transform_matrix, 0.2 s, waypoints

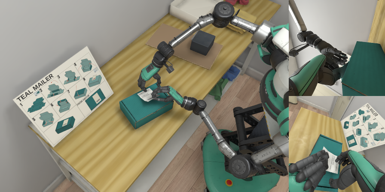R 622 -101 119, -19 2 -98, 91 37 -17, 56, tips 15 11 124, 21 82 125, 4 82 125, -13 83 122, -28 85 109. L 602 -44 109, 93 17 -32, -35 63 -69, 0, tips 14 -43 123, 21 -56 124, 5 -55 123, -12 -70 122, -27 -72 110. Base. Camera 617 705 1149, 3 -59 -81, -100 -7 1
right matrix: -0.362 0.913 -0.189 0.622 0.928 0.372 0.019 -0.101 0.088 -0.169 -0.982 0.119; gripper: 0.056; thumb: 0.015 0.011 0.124; index: 0.021 0.082 0.125; middle: 0.004 0.082 0.125; ring: -0.013 0.083 0.122; little: -0.028 0.085 0.109
left matrix: -0.083 -0.354 0.932 0.602 -0.757 0.630 0.172 -0.044 -0.648 -0.691 -0.320 0.109; gripper: 0.000; thumb: 0.014 -0.043 0.123; index: 0.021 -0.056 0.124; middle: 0.005 -0.055 0.123; ring: -0.012 -0.070 0.122; little: -0.027 -0.072 0.110
base: 0.000 0.000 0.000

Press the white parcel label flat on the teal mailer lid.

right matrix: -0.361 0.914 -0.186 0.624 0.928 0.371 0.021 -0.096 0.088 -0.165 -0.982 0.111; middle: 0.004 0.083 0.125
left matrix: -0.083 -0.354 0.932 0.600 -0.757 0.631 0.172 -0.041 -0.648 -0.691 -0.320 0.103; thumb: 0.015 -0.047 0.121; index: 0.021 -0.055 0.124; middle: 0.004 -0.053 0.123; ring: -0.012 -0.071 0.122
base: 0.000 0.000 0.001
